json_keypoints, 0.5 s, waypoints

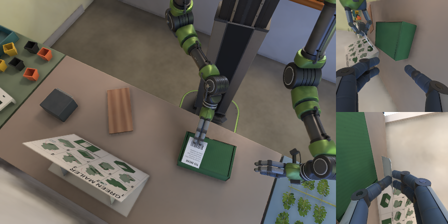R 481 -46 1024, 97 -3 -26, 26 0 97, 0, tips 0 -8 145, 12 7 146, -12 7 147. L 524 214 1029, 5 -81 -58, -4 58 -82, 50, tips 0 34 145, 12 -33 147, -12 -33 146. Base. Camera 820 -75 1936, -42 -13 -90, -30 95 1
{"right": {"points": [365.6, -41.6, 1055.2, 478.8, -45.6, 1014.5, 484.0, -45.7, 1033.8], "thumb": [0.0, -7.8, 144.9], "index": [11.5, 7.2, 146.3], "middle": [-11.5, 6.7, 146.8]}, "left": {"points": [517.8, 312.0, 1098.4, 522.5, 234.5, 1000.5, 525.4, 194.3, 1057.4], "thumb": [0.0, 34.1, 145.3], "index": [11.5, -32.8, 146.7], "middle": [-11.5, -32.7, 146.4]}, "base": [0.0, 0.0, 0.000]}

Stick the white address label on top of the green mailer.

{"right": {"points": [340.7, 10.4, 1056.0, 454.1, 9.2, 1015.3, 459.2, 9.1, 1034.6], "thumb": [0.0, -4.6, 144.3], "index": [11.5, 4.9, 145.5], "middle": [-11.5, 4.1, 146.1]}, "left": {"points": [518.0, 312.5, 1098.3, 522.7, 235.1, 1000.2, 525.6, 194.6, 1057.4], "thumb": [0.0, 34.4, 145.3], "index": [11.5, -32.1, 146.8], "middle": [-11.5, -32.7, 146.2]}}
